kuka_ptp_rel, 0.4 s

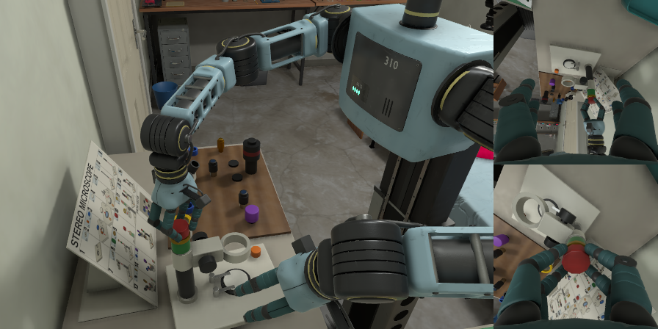R joints 82 1 -90 52 -96 85 -159, 554 12 257, 0 0 -100, 86 52 0, 23, tips 19 -19 131, 19 20 131, -19 21 132, -19 -19 132. L joints 116 79 -121 107 -57 68 25, 444 275 347, 6 -54 -84, 99 12 0, 112, tips 19 66 131, 19 -66 131, -19 -66 131, -19 66 131. Torso joints 856. Base. Camera 623 567 811, -29 -75 -59, -93 36 1

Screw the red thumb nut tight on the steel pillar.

R: PTP_REL {A1 -0.49, A2 0.14, A3 0.82, A4 0.27, A5 -0.94, A6 0.25, A7 38.40}
R: GRIP(2.6)
R: SET_thumb({thumb_x 0.0, thumb_y 11.5, thumb_z -5.5})
R: SET_index({index_x 0.0, index_y -18.6, index_z -9.1})
R: SET_middle({middle_x 0.0, middle_y -21.3, middle_z -9.7})
R: SET_ring({ring_x 0.0, ring_y 18.6, ring_z -9.9})
L: PTP_REL {A1 0.02, A2 0.05, A3 0.00, A4 0.09, A5 -0.05, A6 -0.01, A7 0.06}
